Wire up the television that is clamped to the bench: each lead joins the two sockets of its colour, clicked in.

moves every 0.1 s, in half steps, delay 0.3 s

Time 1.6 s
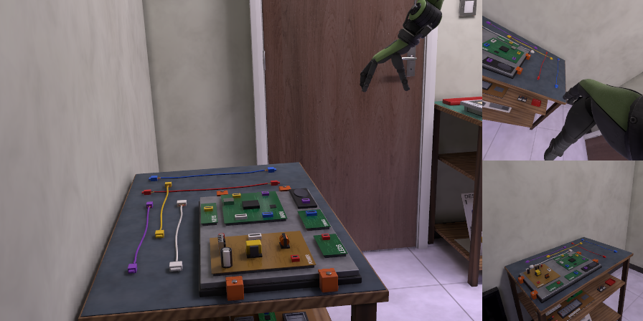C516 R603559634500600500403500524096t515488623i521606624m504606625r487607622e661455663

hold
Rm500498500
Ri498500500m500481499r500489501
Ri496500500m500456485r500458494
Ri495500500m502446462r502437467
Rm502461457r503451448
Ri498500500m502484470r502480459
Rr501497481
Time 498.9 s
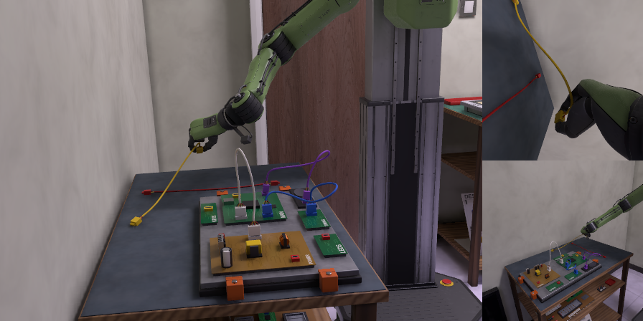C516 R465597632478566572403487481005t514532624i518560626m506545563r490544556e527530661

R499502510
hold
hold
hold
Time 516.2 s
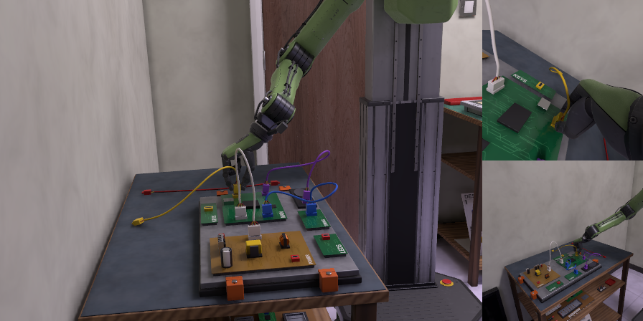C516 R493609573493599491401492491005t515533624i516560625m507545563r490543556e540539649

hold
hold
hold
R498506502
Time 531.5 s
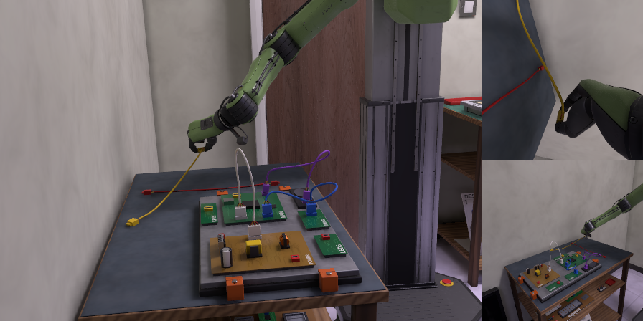C516 R466597632485566574401493487006t514532624i518559626m507545563r490543556e530529654

R501502510
R502500500500500500500
hold
hold
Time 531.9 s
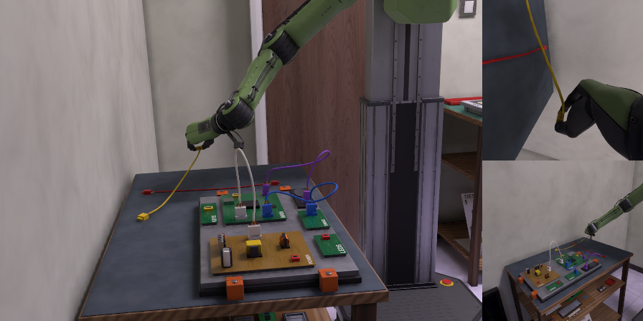C516 R464599643485558580401496485005t515532624i518560626m507545563r490543556e529529659

R500508500e500508498
R500524500e500524498
R500540500e500540498
R500552498e502548498
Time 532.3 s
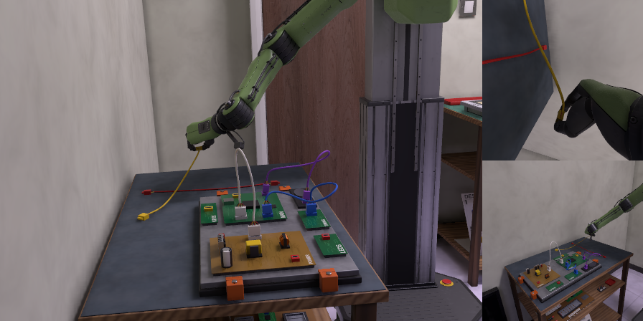C516 R464599643486558580401496485005t516532624i518560627m507545563r490543555e530529659

R500560498e504552496
R500556498e502550496
R500550500e500548498
R500546498e500546500
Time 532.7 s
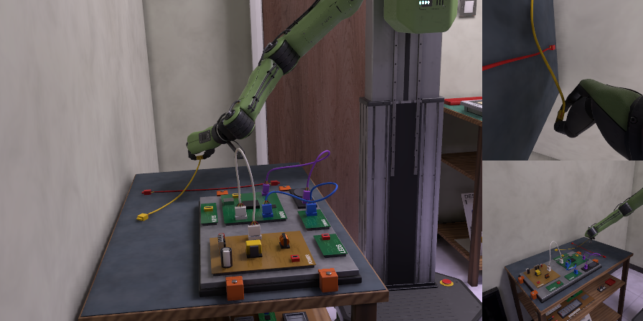C516 R464610643486559580401497485005t516532624i518560627m507545563r490543555e530539658

R500544498e500546500
R500534498e498540502
R500518500e498524502
hold
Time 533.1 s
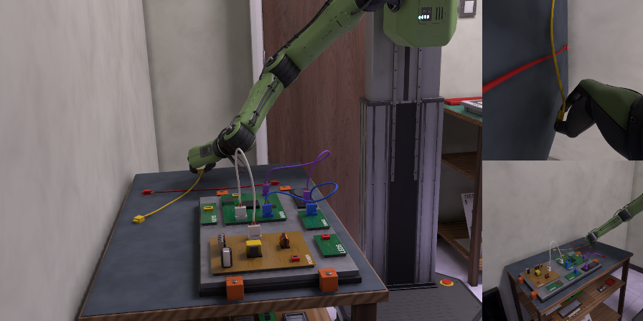C516 R464620643486559580401497485005t516532624i518560627m507545563r490543555e530549658

hold
Rt503518494i502481493
Rt501508498i500492498
Rt500499500i500501500
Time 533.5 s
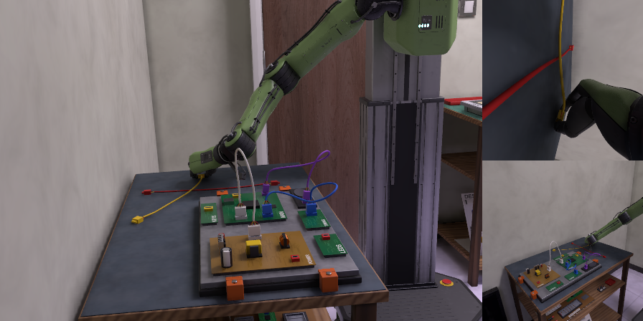C516 R464622643486558580401496485005t516532624i518560626m507545563r490543555e529552659

Rt500498500i499502500
Rt500497500i500503500
Rt500497500i500505500
Rt500490500i499513499m500499504r500498504
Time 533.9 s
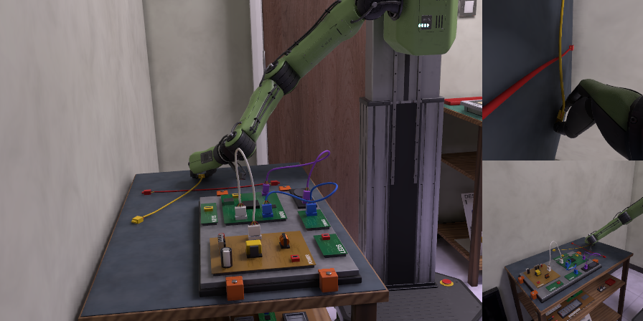C516 R464622643486558580401496485008t516529625i517561627m507545562r490543555e529552659

Rt500487500i498516499m500498507r500497506
Rt500488499i498512498m499499508r500498508
R500500500t501491499i499502499m499500506
Ri500497500m500500504r500500504
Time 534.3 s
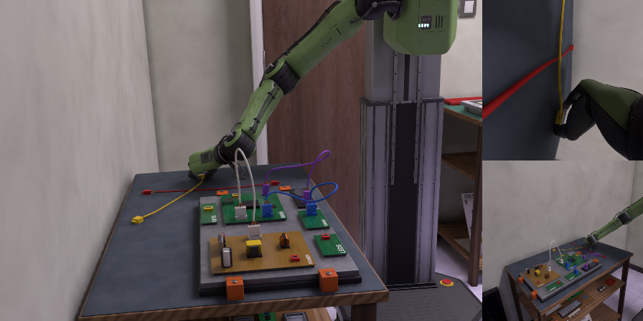C516 R464622643486558580401496485021t514522624i516573626m507544566r490541559e530552659

Rm500500503
Rt502499501
R500498498t502501501r500500501
R503494494t502502501
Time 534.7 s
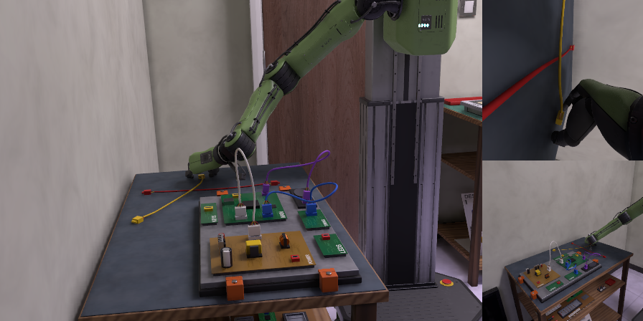C516 R464622643486558580401497485030t514514623i515574625m506543573r490540565e530552659

R503486488502500500500t502502500
R504476480t501503500
R505470472502500500500t499505500
R506466468502500500500
R505470472502500500500t499503500
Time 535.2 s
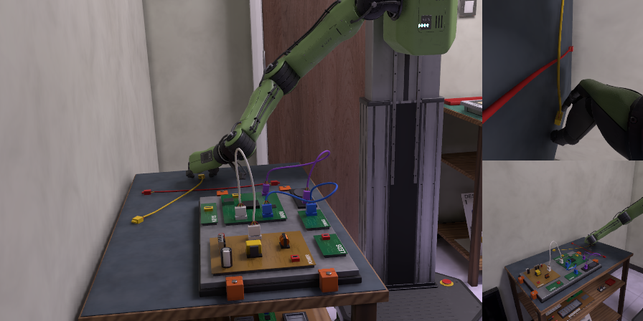C516 R464620641486558581401497485028t516516624i515574625m506543574r490540566e529551658

R504476480502500500500
R503486490
hold
hold
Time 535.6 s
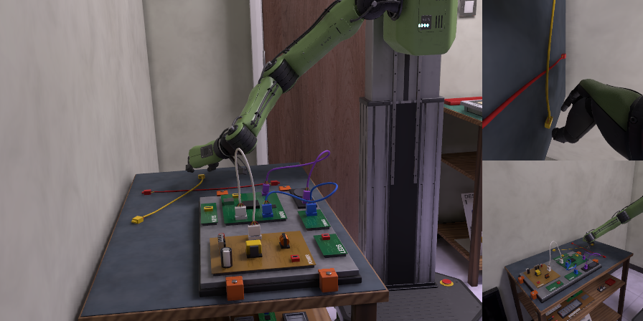C516 R465615636485556581401496485023t515520624i515573625m506543574r490540566e528550656

R499506506500502498500
R499516510500502496500
R498524516500502496500
R496528518498502496500
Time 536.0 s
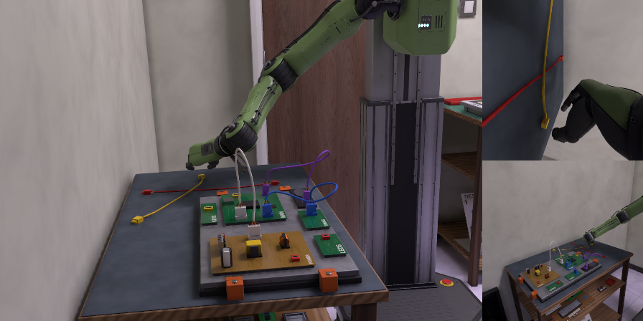C516 R465613635485556582401496485023t515520624i515573625m506543574r490540566e528549656

R496528518
R498524516498500498500
R498518514498500500500
R499512510
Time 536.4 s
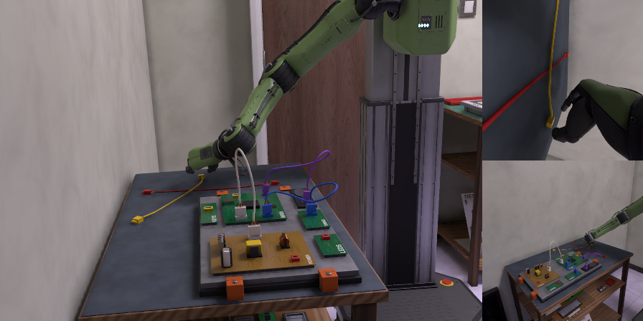C516 R465617637488556582401499486023t515520624i515573625m506543574r490540566e529551655

R499508506498500500500
hold
hold
hold
